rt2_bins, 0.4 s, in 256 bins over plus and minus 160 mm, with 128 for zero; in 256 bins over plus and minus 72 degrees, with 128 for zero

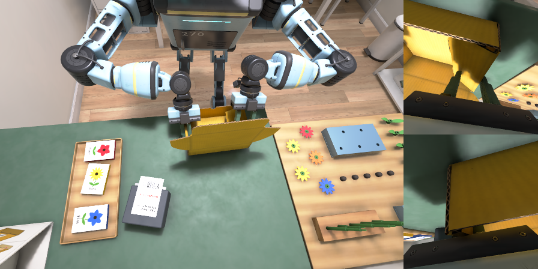R 535 -68 28, 62 9 -78, -14 99 0, 9. L 499 144 69, 58 -2 -82, -9 99 -9, 42. Base. Camera 826 -36 707, -41 3 -91, 0 100 4

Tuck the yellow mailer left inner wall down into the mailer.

0 128 128 128 128 128 128 238 126 136 109 136 120 134 206 128 128 128
